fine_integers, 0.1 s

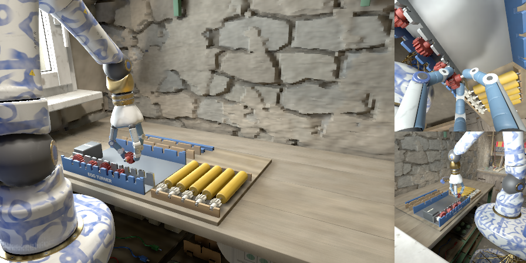R 387 44 90, -1 -11 -99, 50 -86 9, 26, tips 0 -23 146, 12 7 146, -22 13 146. Base. Camera -223 -541 433, 81 49 -32, 51 -86 -3
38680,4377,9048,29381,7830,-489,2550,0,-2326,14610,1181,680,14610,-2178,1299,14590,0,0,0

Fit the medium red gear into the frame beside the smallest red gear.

36305,2112,8607,29221,7812,-635,1078,0,-1604,14327,269,161,14135,-1156,669,14165,-9,-12,0
